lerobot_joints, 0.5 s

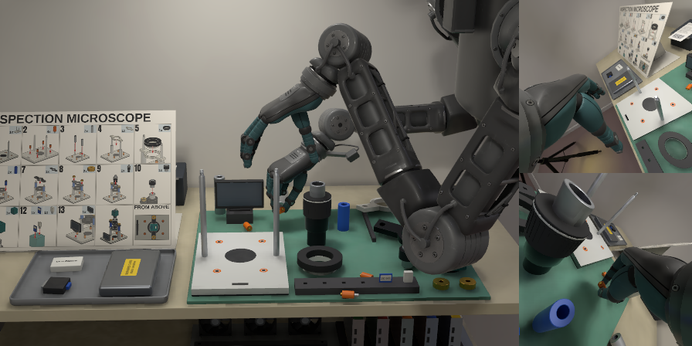R joints -35 27 11 123 42 -43 -33, 375 -329 54, 22 -8 -97, 85 50 15, 2, tips 15 35 124, 16 59 126, 7 44 66, -10 41 58. L joints 17 -7 -51 123 -22 -114 39, 386 -49 269, 0 0 -100, -100 0 0, 96, tips 15 12 123, 21 -106 124, 4 -106 125, -13 -107 122. Torso joints 445. Base. Camera 443 1196 701, -1 -94 -35, -100 2 -1
{"right_j1.pos": -35.2, "right_j2.pos": 26.9, "right_j3.pos": 10.7, "right_j4.pos": 122.7, "right_j5.pos": 41.6, "right_j6.pos": -43.2, "right_j7.pos": -33.2, "right_grip.pos": 2, "right_thumb_x.pos": 15.2, "right_thumb_y.pos": 34.8, "right_thumb_z.pos": 124.4, "right_index_x.pos": 16.0, "right_index_y.pos": 59.0, "right_index_z.pos": 125.8, "right_middle_x.pos": 6.7, "right_middle_y.pos": 43.9, "right_middle_z.pos": 65.7, "right_ring_x.pos": -10.0, "right_ring_y.pos": 41.4, "right_ring_z.pos": 58.4, "left_j1.pos": 16.5, "left_j2.pos": -7.5, "left_j3.pos": -50.8, "left_j4.pos": 123.4, "left_j5.pos": -22.4, "left_j6.pos": -113.9, "left_j7.pos": 38.5, "left_grip.pos": 100, "left_thumb_x.pos": 15.1, "left_thumb_y.pos": 12.0, "left_thumb_z.pos": 123.1, "left_index_x.pos": 21.1, "left_index_y.pos": -105.7, "left_index_z.pos": 124.2, "left_middle_x.pos": 4.0, "left_middle_y.pos": -106.2, "left_middle_z.pos": 125.3, "left_ring_x.pos": -12.5, "left_ring_y.pos": -106.9, "left_ring_z.pos": 121.6, "t1.pos": 444.9, "forward.pos": 0.0, "left.pos": 0.0, "turn_left.pos": 0.0}

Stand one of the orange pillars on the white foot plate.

{"right_j1.pos": -28.4, "right_j2.pos": 24.6, "right_j3.pos": 10.6, "right_j4.pos": 118.9, "right_j5.pos": 52.3, "right_j6.pos": -51.0, "right_j7.pos": -22.1, "right_grip.pos": 0, "right_thumb_x.pos": 16.2, "right_thumb_y.pos": 41.9, "right_thumb_z.pos": 122.3, "right_index_x.pos": 17.0, "right_index_y.pos": 51.1, "right_index_z.pos": 123.2, "right_middle_x.pos": 6.6, "right_middle_y.pos": 43.9, "right_middle_z.pos": 66.3, "right_ring_x.pos": -10.0, "right_ring_y.pos": 41.3, "right_ring_z.pos": 58.1, "left_j1.pos": 16.5, "left_j2.pos": -7.5, "left_j3.pos": -50.7, "left_j4.pos": 123.4, "left_j5.pos": -22.4, "left_j6.pos": -113.9, "left_j7.pos": 38.5, "left_grip.pos": 100, "left_thumb_x.pos": 15.1, "left_thumb_y.pos": 12.0, "left_thumb_z.pos": 123.1, "left_index_x.pos": 21.1, "left_index_y.pos": -105.7, "left_index_z.pos": 124.2, "left_middle_x.pos": 4.0, "left_middle_y.pos": -106.2, "left_middle_z.pos": 125.3, "left_ring_x.pos": -12.5, "left_ring_y.pos": -106.9, "left_ring_z.pos": 121.6, "t1.pos": 444.9, "forward.pos": 0.0, "left.pos": 0.0, "turn_left.pos": 0.0}
